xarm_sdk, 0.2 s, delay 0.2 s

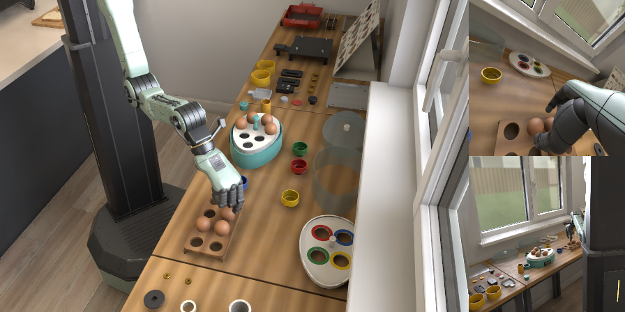R 681 28 92, 0 0 -100, 99 11 0, 32, tips 20 20 148, 20 92 150, 8 52 90, -13 48 79. Base. Camera 1420 -423 957, -65 42 -63, 55 83 -1
arm.set_servo_cartesian([681.1, 27.6, 92.0, -180.0, 0.3, 96.4])
arm.set_gripper_position(239)
arm.move_thumb(19.8, 20.4, 148.3)
arm.move_index(19.7, 91.8, 150.0)
arm.move_middle(7.9, 52.0, 89.7)
arm.move_ring(-13.3, 48.1, 79.3)
base.move(0.0, 0.0, 0.0)

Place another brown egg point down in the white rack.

arm.set_servo_cartesian([680.7, 27.9, 68.0, -180.0, 0.3, 96.9])
arm.set_gripper_position(238)
arm.move_thumb(19.9, 20.8, 148.3)
arm.move_index(19.6, 91.2, 150.0)
arm.move_middle(7.8, 52.1, 89.0)
arm.move_ring(-13.3, 48.1, 79.0)
base.move(0.2, 0.0, 0.0)
